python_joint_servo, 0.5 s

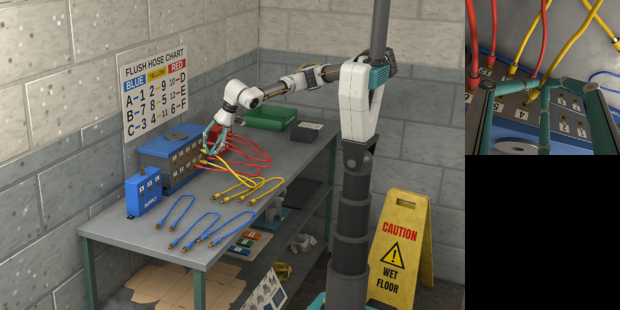R joints 69 25 -88 102 52 -73 -15, 630 36 129, 34 17 -93, -13 98 13, 4, tips 0 -12 198, 6 5 197, -1 5 196. Torso joints 498. Base. Camera -649 1847 1027, 50 -78 -38, -84 -54 1
arm.servo_j([1.205, 0.439, -1.540, 1.785, 0.905, -1.281, -0.270])
arm.gripper.move(0.004)
arm.move_thumb(0.000, -0.012, 0.198)
arm.move_index(0.006, 0.005, 0.197)
arm.move_middle(-0.001, 0.005, 0.196)
torso.move(0.498)
base.move(0.000, 0.000, 0.000)

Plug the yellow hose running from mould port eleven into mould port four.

arm.servo_j([1.203, 0.427, -1.539, 1.758, 0.902, -1.273, -0.271])
arm.gripper.move(0.058)
arm.move_thumb(0.000, 0.025, 0.180)
arm.move_index(-0.035, -0.020, 0.170)
arm.move_middle(0.035, -0.021, 0.171)
